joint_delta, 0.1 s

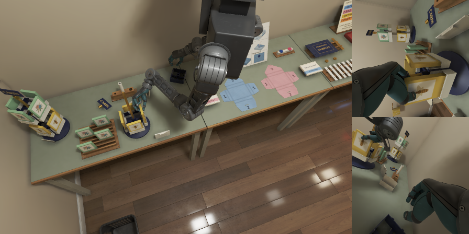R joints -48 18 -5 124 9 -22 -1, 295 -215 161, 26 7 -96, 93 25 26, 24, tips 15 27 124, 24 66 125, 6 66 126, -10 40 66. L joints 6 3 -39 84 -54 -103 36, 420 206 183, -29 74 -61, -93 -38 -2, 9, tips 15 -33 124, 23 -58 125, 6 -58 125, -10 -43 56. Torso joints 632. Base. Camera 56 804 1311, 11 -46 -88, -98 -21 -1

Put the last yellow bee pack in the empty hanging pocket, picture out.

R500500500500500501500501t500499500i500499500m500500500r499500500 L496500505497505508513491t503487496i498510496m500503498r500500500
